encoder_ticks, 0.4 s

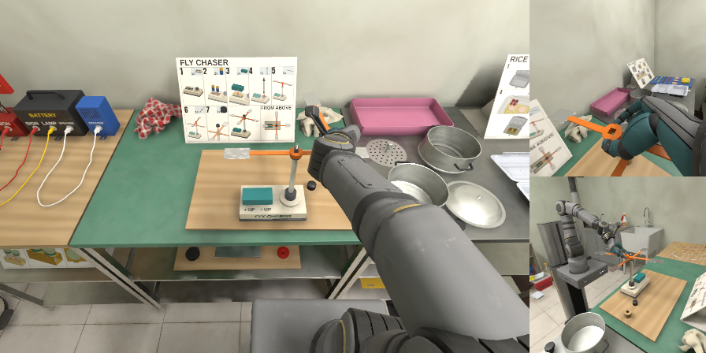R joints 11 -19 21 135 108 -27 -20, 483 10 295, 76 26 -60, 33 -94 0, 15, tips 13 20 104, 13 59 105, 5 37 53. Torso joints 550. Base. Head 1 50. Camera 15 160 697, 64 1 -77, 1 -100 0
2171,1837,2291,3582,3277,1744,1818,15,13,20,104,13,59,105,5,37,53,550,0,0,2048,2055,2622

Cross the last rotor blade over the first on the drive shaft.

2101,1920,2463,3487,3366,1399,1944,1,14,31,101,14,46,102,5,37,53,550,0,0,2048,2054,2622
